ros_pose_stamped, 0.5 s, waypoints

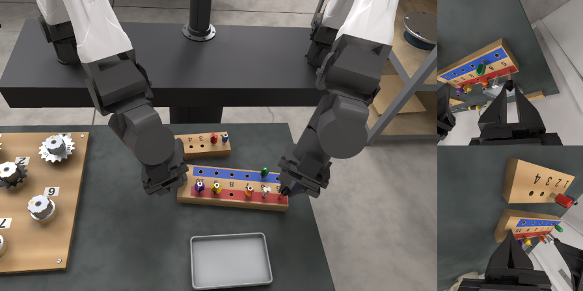R 365 -52 25, 26 49 -84, -19 87 45, 0. L 422 137 59, 40 -31 -86, 51 86 -7, 16. Camera 684 -69 577, -57 14 -81, 9 99 10
right_pose: {position: {x: 0.3647, y: -0.0524, z: 0.0255}, orientation: {x: -0.060, y: 0.956, z: 0.244, w: 0.149}}
right_gripper: {position: 0.0000}
left_pose: {position: {x: 0.4222, y: 0.1367, z: 0.0586}, orientation: {x: 0.246, y: 0.934, z: -0.101, w: 0.240}}
left_gripper: {position: 0.0164}

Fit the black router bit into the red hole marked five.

right_pose: {position: {x: 0.3646, y: -0.0526, z: 0.0258}, orientation: {x: -0.060, y: 0.956, z: 0.244, w: 0.149}}
left_pose: {position: {x: 0.4205, y: 0.1339, z: 0.0428}, orientation: {x: 0.256, y: 0.932, z: -0.068, w: 0.249}}
left_gripper: {position: 0.0064}
